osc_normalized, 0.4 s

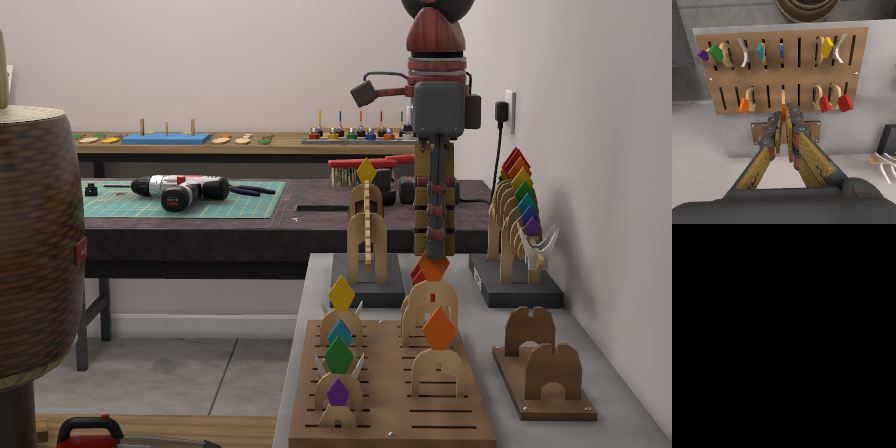R 655 -225 151, 1 0 -100, 3 100 0, 5. Camera 527 -1311 382, 2 98 -19, 100 -2 0

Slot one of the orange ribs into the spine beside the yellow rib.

[-0.036, 0.286, 0.433, 0.000, 0.000, 0.000, 1.00]
